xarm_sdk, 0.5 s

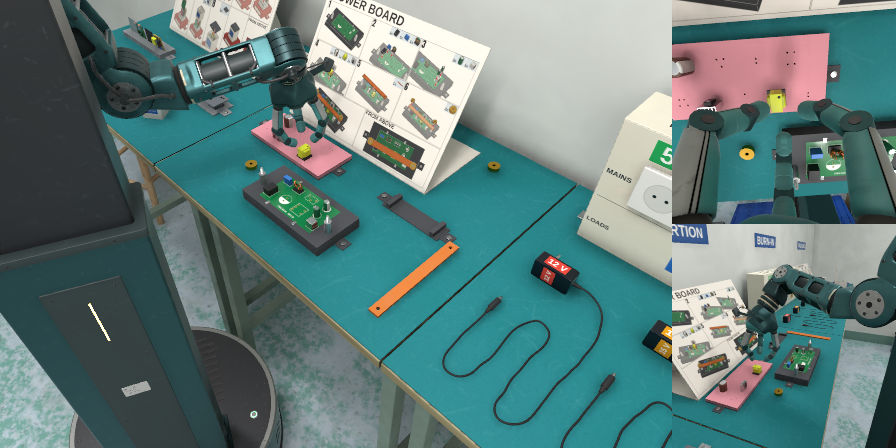R 132 -431 79, 1 -12 -99, -99 16 -3, 33, tips 0 -25 153, 21 12 153, -21 12 153. Base. Camera -781 -198 754, 67 -22 -71, -33 -94 -2
arm.set_servo_cartesian([132.0, -431.5, 78.8, -178.1, -6.6, -99.6])
arm.set_gripper_position(192)
arm.move_thumb(0.0, -25.5, 152.6)
arm.move_index(21.4, 12.4, 152.9)
arm.move_middle(-21.4, 12.4, 153.1)
base.move(0.0, 0.0, 0.0)

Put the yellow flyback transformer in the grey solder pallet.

arm.set_servo_cartesian([137.2, -431.8, 58.8, -179.6, 0.2, -95.8])
arm.set_gripper_position(193)
arm.move_thumb(0.0, -25.2, 152.6)
arm.move_index(21.6, 12.2, 152.9)
arm.move_middle(-21.6, 12.2, 153.0)
base.move(-0.1, 0.0, 0.0)
